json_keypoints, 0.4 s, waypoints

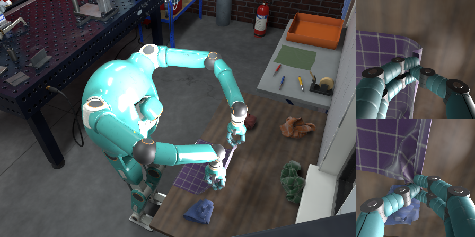R 539 -163 878, 1 0 -100, 98 18 1, 0, tips 0 -3 142, 12 5 146, -12 4 145. L 546 112 881, 1 -1 -100, 100 0 1, 0, tips 0 1 142, 12 -4 144, -12 -4 146. Base. Camera 769 -917 2078, -33 63 -70, 90 43 -4
{"right": {"points": [538.0, -162.9, 997.7, 529.2, -164.7, 877.6, 548.9, -161.1, 877.8], "thumb": [0.0, -3.0, 142.3], "index": [11.5, 5.1, 145.5], "middle": [-11.5, 3.8, 145.2]}, "left": {"points": [545.3, 113.6, 1000.8, 556.1, 112.5, 880.8, 536.1, 112.5, 880.7], "thumb": [0.0, 0.8, 141.8], "index": [11.5, -3.6, 144.4], "middle": [-11.5, -3.6, 145.9]}, "base": [0.0, 0.0, 0.000]}

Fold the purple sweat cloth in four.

{"right": {"points": [494.0, -162.4, 1006.6, 484.5, -164.7, 886.6, 504.1, -161.1, 886.6], "thumb": [0.0, 13.6, 132.4], "index": [11.5, -10.5, 137.5], "middle": [-11.5, -9.7, 137.5]}, "left": {"points": [497.4, 116.8, 1011.5, 507.3, 116.5, 891.5, 487.3, 116.5, 891.5], "thumb": [0.0, -14.3, 132.9], "index": [11.5, 9.1, 137.9], "middle": [-11.5, 12.6, 137.3]}, "base": [0.2, -0.1, 0.000]}
